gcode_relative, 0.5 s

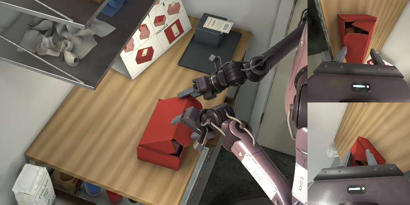R 452 -116 953, 76 17 -63, -42 -61 -67, 44. L 408 43 979, 55 -24 -80, 83 1 56, 74. Base. Camera 207 915 2135, 22 -62 -76, -94 -33 0

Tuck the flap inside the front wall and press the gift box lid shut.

T1 G91 G1 X-0.4 Y-0.1 Z0.2 A0.0 B0.0 C0.0 S44.1
T2 G91 G1 X28.3 Y-1.5 Z-29.2 A-0.1 B3.5 C0.0 S69.8
